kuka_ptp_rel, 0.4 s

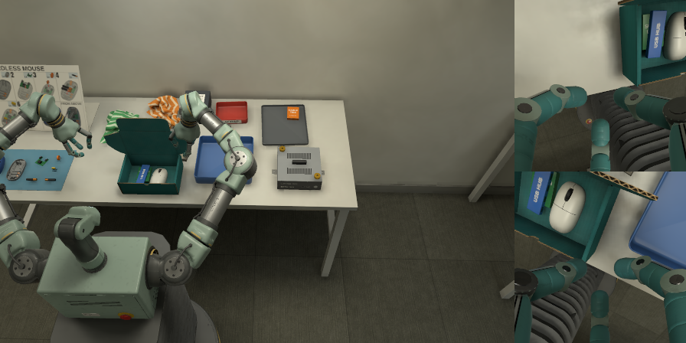R joints 114 34 -100 79 -94 106 -69, 554 -162 213, -1 26 -97, -16 -95 -26, 30, tips 0 -23 147, 20 12 147, -20 11 147. L joints 116 41 -101 80 -96 108 -62, 548 224 217, 1 -25 -97, 39 -89 23, 30, tips 0 23 146, 20 -11 147, -20 -11 147. Torso joints 248. Base. Camera -455 -471 1413, 60 2 -80, 2 -100 -1

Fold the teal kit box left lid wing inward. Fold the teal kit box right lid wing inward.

R: PTP_REL {A1 -1.67, A2 -5.82, A3 1.44, A4 -20.01, A5 2.92, A6 1.81, A7 1.65}
R: GRIP(29.8)
L: PTP_REL {A1 -2.76, A2 -10.98, A3 1.69, A4 -23.80, A5 3.93, A6 2.48, A7 -7.51}
L: GRIP(29.8)
